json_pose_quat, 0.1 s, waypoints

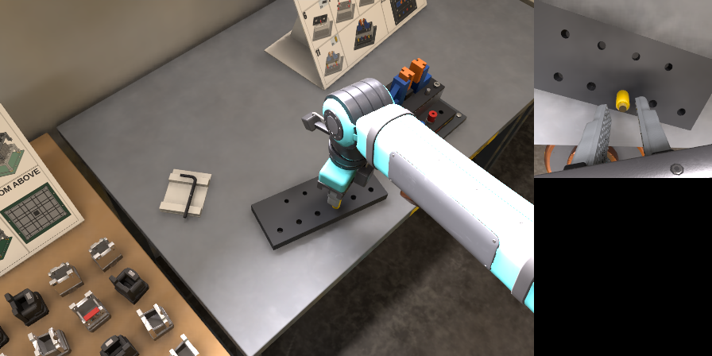R 587 -248 67, 0 -1 -100, 5 -100 1, 28. Camera 428 200 823, 32 -44 -84, -81 -59 0
{"arm": {"position": [0.587, -0.248, 0.067], "rotation": [0.003, 1.000, 0.024, 0.001], "gripper": 0.028}}

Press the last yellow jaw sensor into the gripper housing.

{"arm": {"position": [0.586, -0.248, 0.047], "rotation": [0.002, 1.000, 0.028, 0.000]}}
